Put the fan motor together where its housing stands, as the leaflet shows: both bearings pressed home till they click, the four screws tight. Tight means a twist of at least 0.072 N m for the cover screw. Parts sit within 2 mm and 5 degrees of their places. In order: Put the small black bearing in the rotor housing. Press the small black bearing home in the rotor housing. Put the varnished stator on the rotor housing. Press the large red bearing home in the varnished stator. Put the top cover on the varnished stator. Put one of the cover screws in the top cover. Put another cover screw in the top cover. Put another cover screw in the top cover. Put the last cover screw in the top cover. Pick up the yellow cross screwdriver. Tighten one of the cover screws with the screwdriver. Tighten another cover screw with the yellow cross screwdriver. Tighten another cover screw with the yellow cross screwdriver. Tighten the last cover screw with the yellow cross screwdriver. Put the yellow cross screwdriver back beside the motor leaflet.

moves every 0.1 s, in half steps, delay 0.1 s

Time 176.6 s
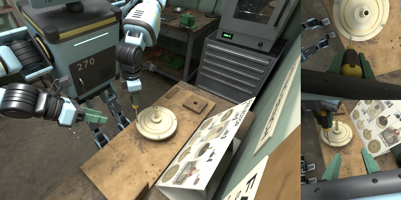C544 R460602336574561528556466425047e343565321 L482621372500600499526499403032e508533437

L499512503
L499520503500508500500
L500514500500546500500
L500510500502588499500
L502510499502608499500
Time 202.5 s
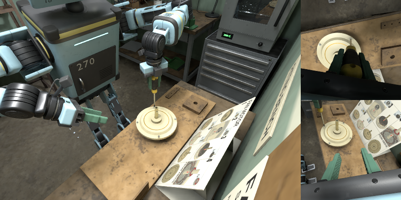C544 R460602336574561528556466425047e343565321 L504623398500600500593500538032e538559466

L497484499498448501500e495478503
L498492501500408500500
L500500500500392500500
L499500498500388500500e495484498
L499500498501386502500
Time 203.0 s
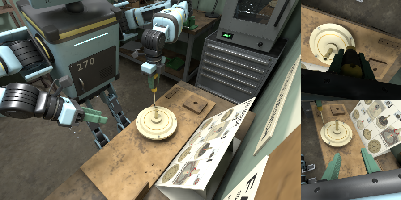C544 R460602336574561528556466425047e343565321 L503620398500600500550500586032e538556466

L499500498500386500500e492480497
L499500498500386500500
L499498498500388500500
L499500498500388500500e490476498
L502500499500388500500
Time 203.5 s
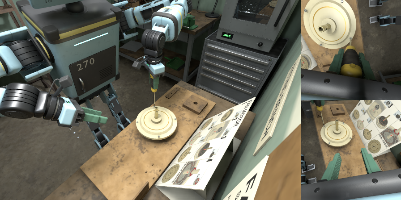C544 R460602336574561528556466425047e343565321 L503620397500600500450500586032e536552466

L502500499500386500500
L502500499500386500500e489480494
L501500497500388500500
L500500500500386500500e485472496
L501500502500386500500
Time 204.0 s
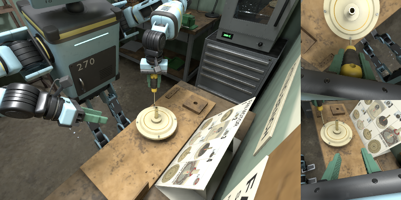C544 R460602336574561528556466425047e343565321 L503621397499600500400499499032e533546465

L503498501502386499500
L503500501502386499500
L502500499500388500500e480472494
L501500502500388500500
L501498502500386500500
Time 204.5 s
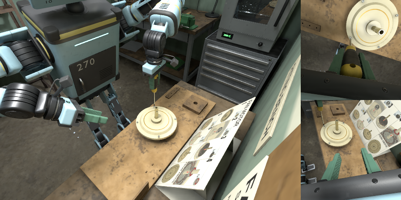C544 R460602336574561528556466425047e343565321 L504620397500600500452500412032e529538464

L502500504502386499500e474468492
L501500502502396499500
L500500500500434500500
L500500500500476500500
hold
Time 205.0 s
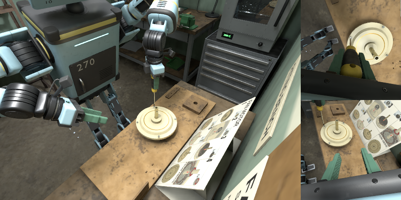C544 R460602336574561528556466425047e343565321 L504621397500600500532500405032e524531463

hold
L500510500
L498520501500508500500e518522501
L498516501500548500500e529540502
L500508500498590501500e530540508
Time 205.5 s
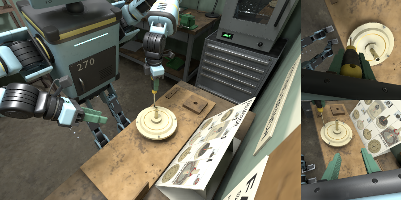C544 R460602336574561528556466425047e343565321 L504622397500600500526500403032e525533463

L500508500499610503500e527538505
L499508498501616502500e520534506
L499508498500616500500e519532502
L499508498499614503500e516530501
L498506501499614503500
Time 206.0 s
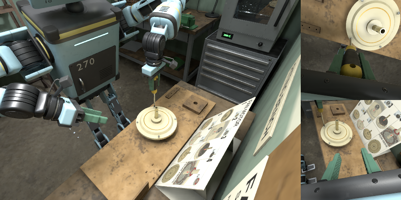C544 R460602336574561528556466425047e343565321 L504623397501600500432501427032e531541464

L498506501499616503500
L497506499499616503500
L497506499499616503500e512526501
L498506501499616503500
L498506501499616503500
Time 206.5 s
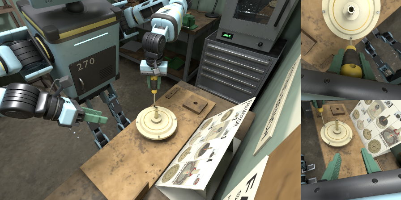C544 R460602336574561528556466425047e343565321 L503623397500600500403500524032e534548465

L498506501499616503500e511524504
L498506501499616503500
L498506501499616503500
L498506501500616500500e508520503
L498506501500616500500
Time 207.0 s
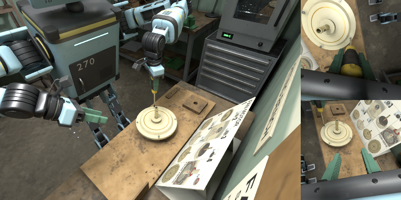C544 R460602336574561528556466425047e343565321 L503623397500600500473500596032e537554465

L501506502501616502500e508520503
L503506501499614503500
L501506502499616503500e506518504
L500506500500616500500
L500504500500606500500
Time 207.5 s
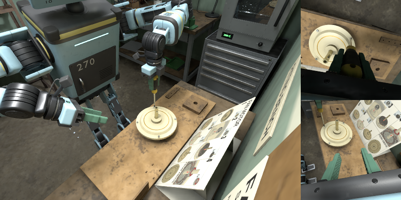C544 R460602336574561527556466425047e343565321 L503623398500600500572500570032e538558466

L500494500501562502500
L500484500499508503500
L500484500498450501500e495480503
L498494501500408500500e493476499
L497500499500390500500
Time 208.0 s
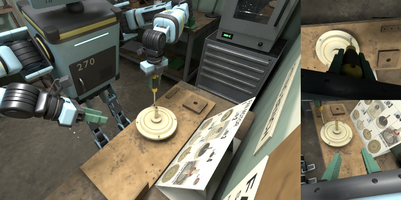C544 R460602336574561528556466425047e343565321 L504620398500600499579500561032e538558467

L499500498500386500500
L499498498500388500500e493480499
L499500498500388500500
L499500498500388500500
L500500500500386500500e493480499
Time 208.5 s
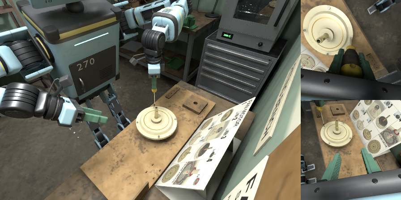C544 R460602336574561528556466425047e343565321 L503621397500600500486500599032e537553466

L500498500500386500500
L500500500500386500500
L501500497500386500500e490478498
L501500497500386500500
L500498500500388500500e488476497
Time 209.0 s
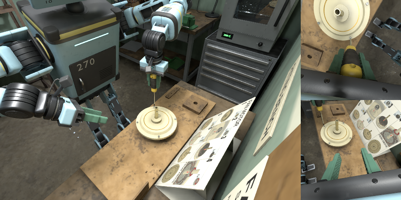C544 R460602336574561528556466425047e343565321 L503620397500600500407500536032e535548465

L501500502500388500500
L502500499500388500500e487472500
L502500499500386500500
L500500500500386500500
L501500502500388500500
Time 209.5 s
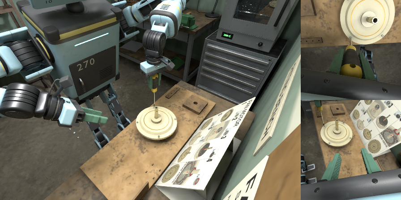C544 R460602336574561528556466425047e343565321 L503621397500600500422499437032e531542465

L503500503502386499500e479466499
L503498501502386499500
L500498500500388500500
L499502503500394500500
L501500502500434500500
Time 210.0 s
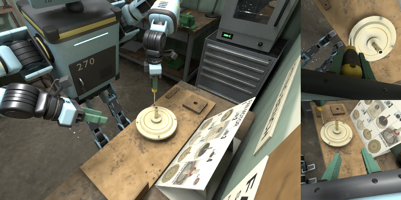C544 R460602336574561528556466425047e343564321 L504621397500600500516500401032e526534464

L500500500500476500500
hold
hold
L500510500
L500520500500508500500e513522494
